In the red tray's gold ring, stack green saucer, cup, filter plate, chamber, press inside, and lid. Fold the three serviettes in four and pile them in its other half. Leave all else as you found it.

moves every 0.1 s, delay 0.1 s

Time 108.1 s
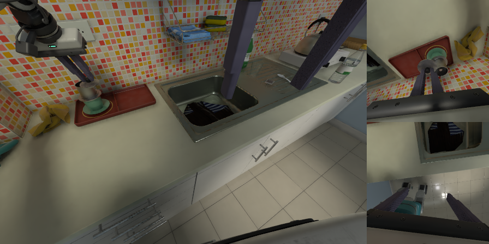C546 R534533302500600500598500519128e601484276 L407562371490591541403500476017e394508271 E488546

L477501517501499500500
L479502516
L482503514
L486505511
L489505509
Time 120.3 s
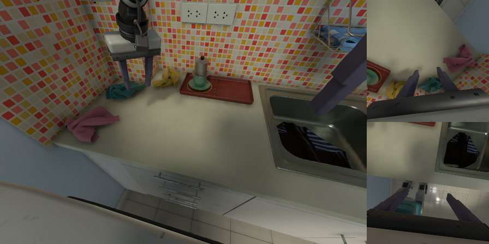C549 R561532280500600500597500475128e610483227 L458569354477595518418491443060e409499305 E514549

L488511499503483502500
L487511500502483502500
L487511500502483503500e505500502
L488511499503483503500e505499502
L488510499503483503500
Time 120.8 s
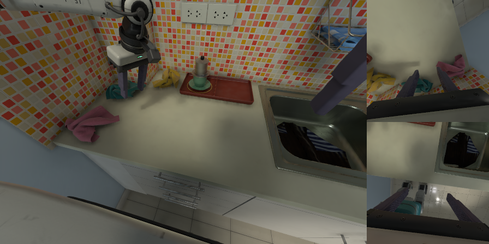C549 R561532280500600500597500475128e610483227 L451575354466593513442490419060e411500306 E514549

L488511499502483503500
L488511499503483502500
L488511499503483502500
L488511499503483503500
L488511499502483503500
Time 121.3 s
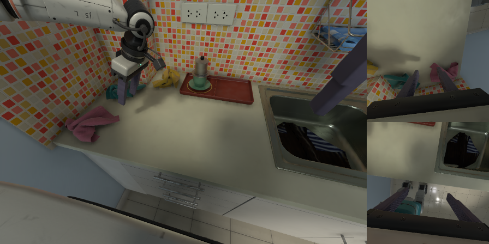C549 R561532280500600500597500475128e610483227 L444581353459591505472493404060e412502308 E514549

L488511499502483502500
L489511498503483502500
L489510498503483503500
L490510499502485503500
L492508500502488502500e497511503
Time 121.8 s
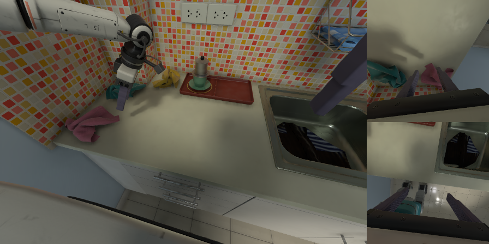C549 R561532280500600500597500475128e610483227 L438588353454589495506497400060e414506310 E514549

L494506499502491501500
L496504499501494500500
hold
L499500500
hold
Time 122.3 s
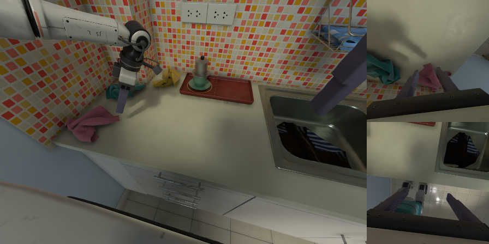C549 R561532280500600500597500475128e610483227 L435590352454588490521500402060e413509311 E514549

L500500500
hold
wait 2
L501500500
hold
hold
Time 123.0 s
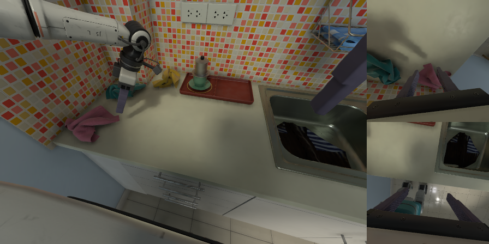C549 R561532280500600500597500475128e610483227 L435590352454588490521500402060e413509311 E514549

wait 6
L498502500500499500497
L496505499
L493509498500498499500
L491511498501497499500
L488514498501496498500
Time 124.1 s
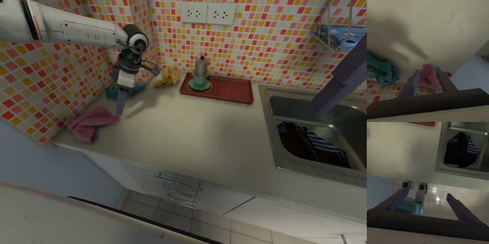C549 R561532280500600500597500475128e610483227 L433593352454588489523500403057e411510311 E514549

L487516498501496498500e485512498
L487515498500496498500e484516498
L489514498500497498497
L492512498
L494510498501499500497
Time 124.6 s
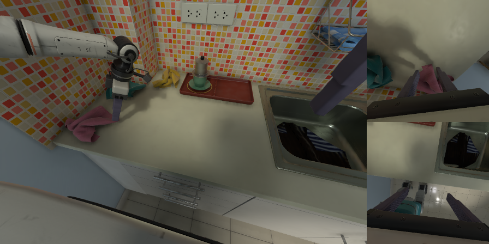C549 R561532280500600500597500475128e610483227 L426601351458590487530500404057e404516310 E514549

L496509499500499500497
L497508499
L498507499
L498505499e497506500
L499503500e495508499
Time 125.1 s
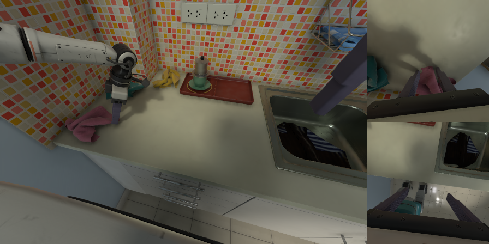C549 R561532280500600500597500475128e610483227 L424606350459590486530500405054e403518310 E514549

L499503500e497507500
Le497504499
hold
hold
L500502500500500500497
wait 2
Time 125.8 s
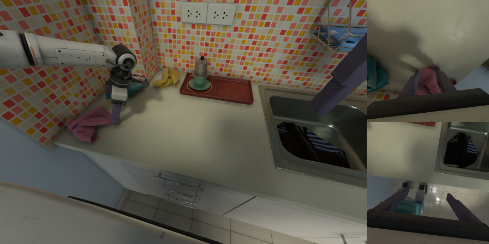C549 R561532280500600500597500475128e610483227 L424606350459590487530500405054e401521310 E514549

hold
L499502500500500500497
hold
L499502500500500500497
hold
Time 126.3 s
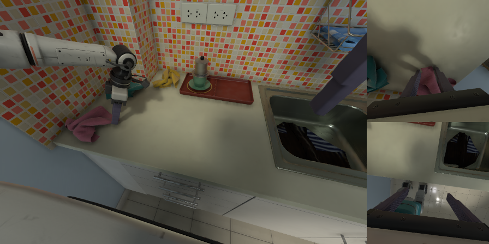C549 R561532280500600500597500475128e610483227 L424606350458590487530500405046e401521310 E514549

L499502501500500500497
hold
L499502500500500500497
hold
L499502500500500500497
